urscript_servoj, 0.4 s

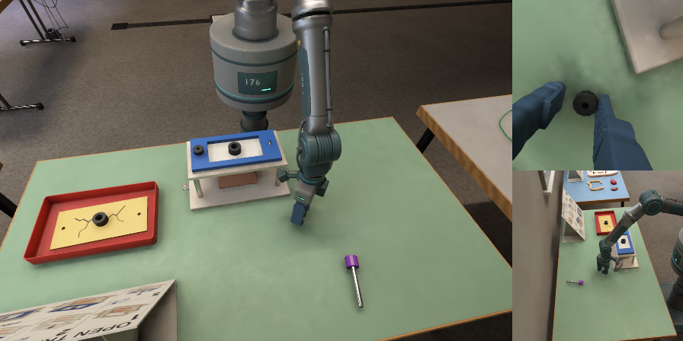R joints -9 65 81 0 35 -51, 656 97 18, 0 0 -100, -86 52 0, 41. Torso joints 251. Base. Camera 1069 -74 695, -64 5 -77, 7 100 1
servoj([-0.1529, 1.1289, 1.4063, 0.0064, 0.6041, -0.8820])
rq_move(139)
set_torso([0.251])
set_base([0.000, 0.000, 0.0000])

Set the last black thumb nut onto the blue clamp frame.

servoj([-0.1507, 1.1406, 1.4025, 0.0069, 0.5880, -0.8798])
set_base([0.000, 0.000, -0.0001])
